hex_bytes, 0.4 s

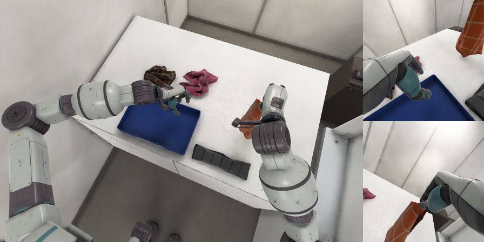R 287 692 342, 18 91 38, 40 -42 81, 0, tips 19 49 152, 26 62 154, 9 56 79. L -32 885 415, 27 94 -20, -60 0 -80, 38, tips 22 -18 153, 21 -98 154, 9 -54 93. Base. Camera 1847, -4 93 36, 100 4 0

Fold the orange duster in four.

800800800800800800FFF800800800800800800800800800800800800800800800AD5800800800800800800800800800800800800
